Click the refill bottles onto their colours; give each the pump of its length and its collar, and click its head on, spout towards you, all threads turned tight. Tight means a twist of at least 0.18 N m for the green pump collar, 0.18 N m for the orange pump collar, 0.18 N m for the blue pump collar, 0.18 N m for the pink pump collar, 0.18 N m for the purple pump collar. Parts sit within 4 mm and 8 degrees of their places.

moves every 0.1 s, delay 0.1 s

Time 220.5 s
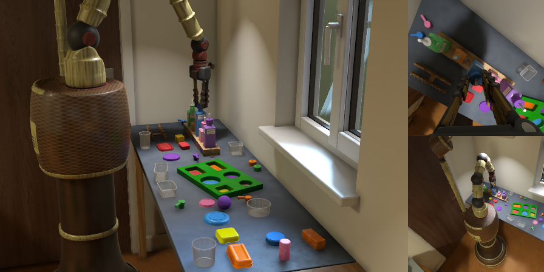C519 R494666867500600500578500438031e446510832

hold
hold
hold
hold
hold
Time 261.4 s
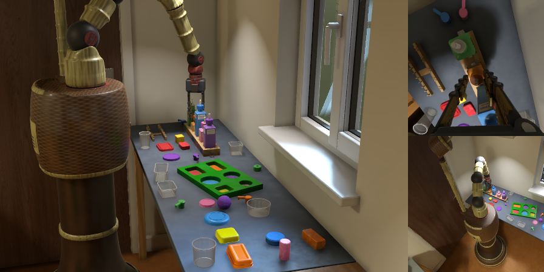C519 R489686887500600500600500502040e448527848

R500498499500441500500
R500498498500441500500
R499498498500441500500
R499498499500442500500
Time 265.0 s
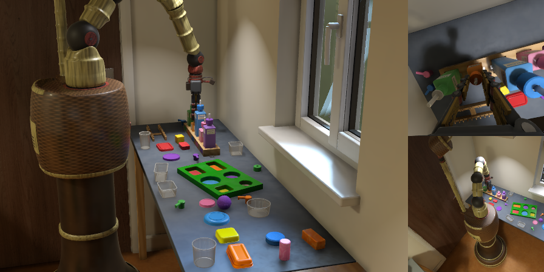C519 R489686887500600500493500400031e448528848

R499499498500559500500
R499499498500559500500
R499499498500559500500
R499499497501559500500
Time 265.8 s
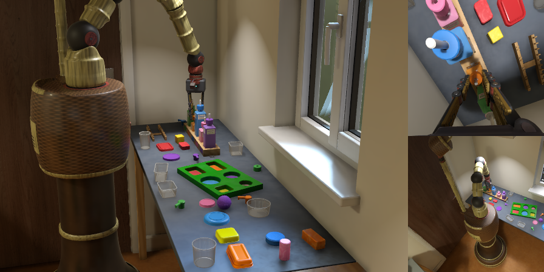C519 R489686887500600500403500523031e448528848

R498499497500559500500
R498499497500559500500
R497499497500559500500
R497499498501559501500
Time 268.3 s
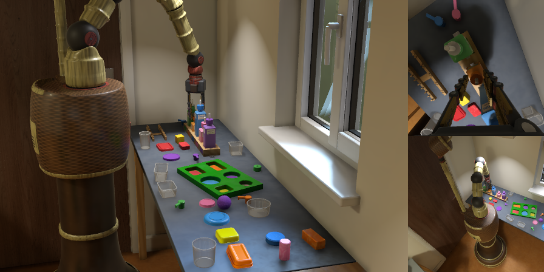C519 R489687887500600500600500491040e448528848

R500498499500442500500
R499498499500442500500
R499499498500442500500
R499498498500442500500
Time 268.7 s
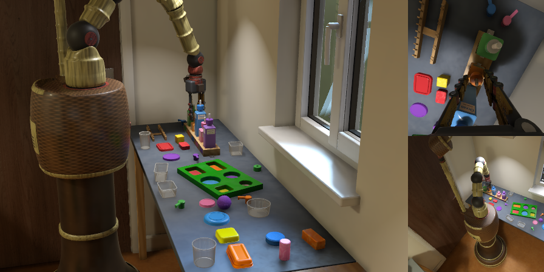C519 R489686887500600500572500569040e448528848

R500498499500442500500
R500498499500442500500
R499499499500442500500
R499498498500442500500
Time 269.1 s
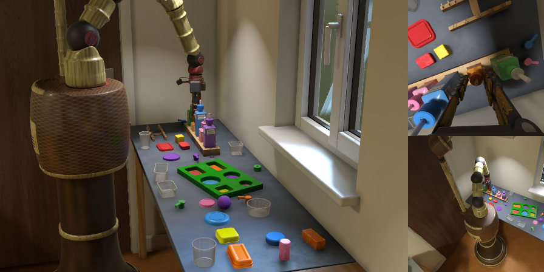C519 R489687887500600500495500600040e448529848

R499498499500442500500
R500498499500442499500
R499498499500442499500
R499498498500442500500
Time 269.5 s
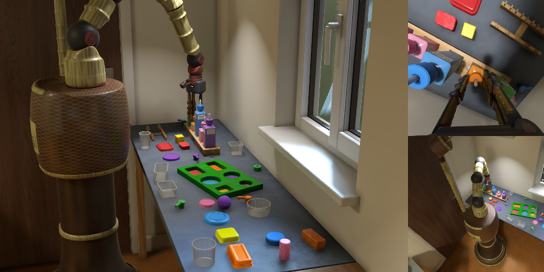C519 R489687887500600500421500561040e448529848

R499498499500442500500
R500498499500442500500
R500498499500442500500
R499499498500442500500
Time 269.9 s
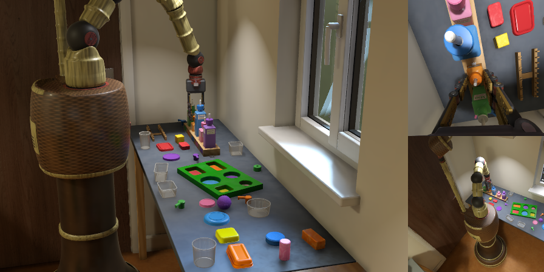C519 R489686887500600500402500480040e448528848

R499499498500442499500
R499498499500442499500
R499497499500442500500
R499498499500442500500
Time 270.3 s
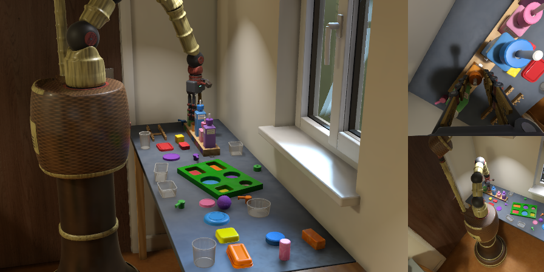C519 R489687887500600500451500413040e447529848

R500499499500442500500
R499498499500446500486
R499498499500466500500
R499498498500487500500
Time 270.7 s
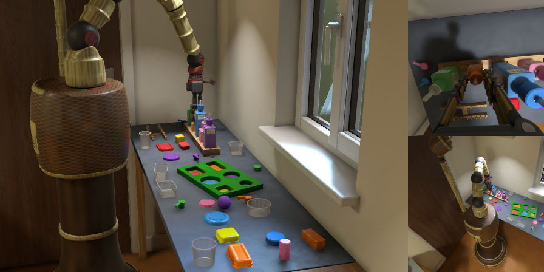C519 R489687887500600500528500404040e448529848

hold
hold
hold
hold
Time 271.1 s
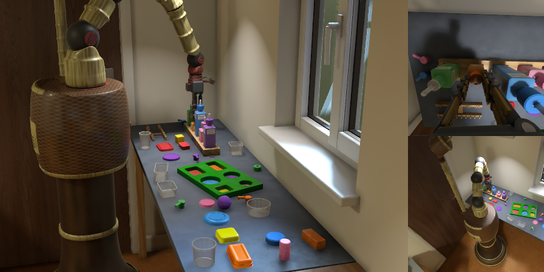C519 R489687887500600500533500405032e448529848

R500498499501500500492
hold
hold
hold
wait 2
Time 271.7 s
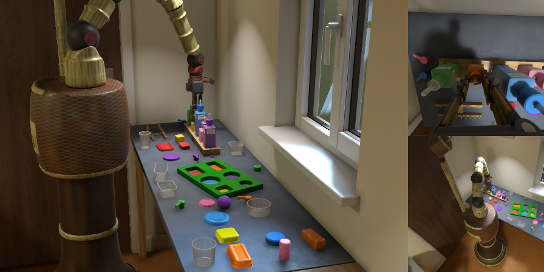C519 R489687887500600500533500405031e448529848

hold
R499498499500523500500
R499498499500546500500
R500498498501556500500
R500498498501556500500
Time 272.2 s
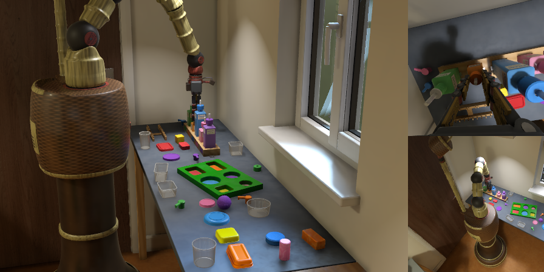C519 R489687887500600500500500400031e448529848

R500498498500556500500
R499498498500556500500
R499498497501555500500
R499498497500555500500
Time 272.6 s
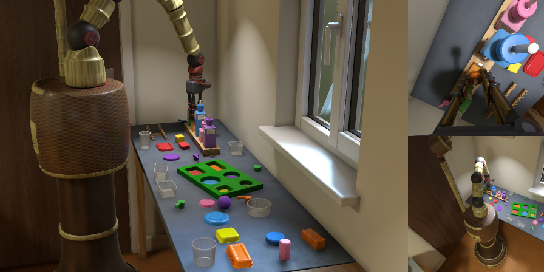C519 R489687887500600500427500432031e448529848

R499498497500556500500
R498498497500556500500
R498498497500556500500
R498498497500556500500
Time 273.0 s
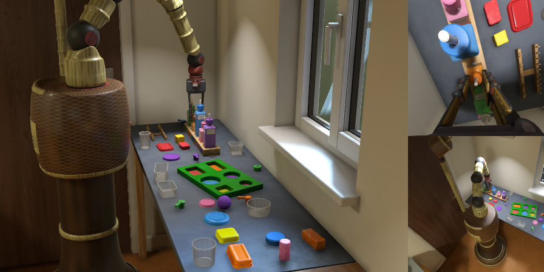C519 R489687887500600500400500507031e448529848

R498498497500556500500
R498498497500556500500
R497498497500556500500
R497498497500556500500
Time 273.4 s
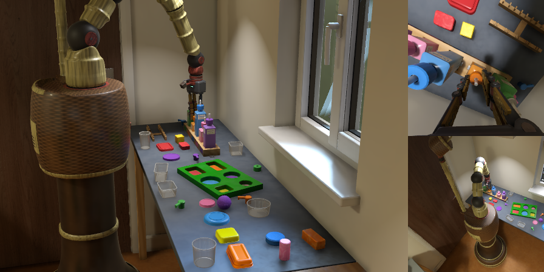C519 R490687887500600500438500578031e448529848

R497498498501555501500
R497498498501555501500
R497498498501556500500
R497498499501554500500
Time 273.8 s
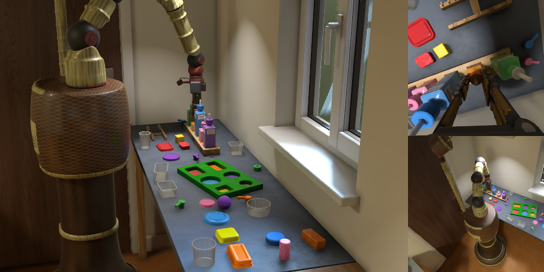C519 R490687887500600500515500599031e448529848

R497498499501542501500
R497498499501529501500
R498498499501522500500
R498498499500522500500
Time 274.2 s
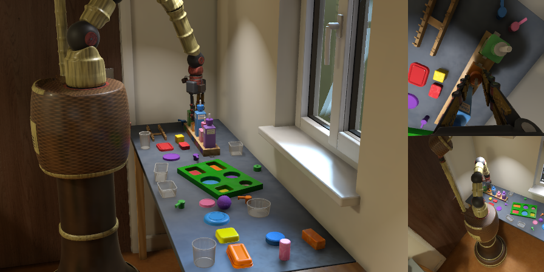C519 R489687887500600500570500571031e448529848

R498498499500522500500
R499498498501522500500
R499498497501523500500
R499498497500523500500
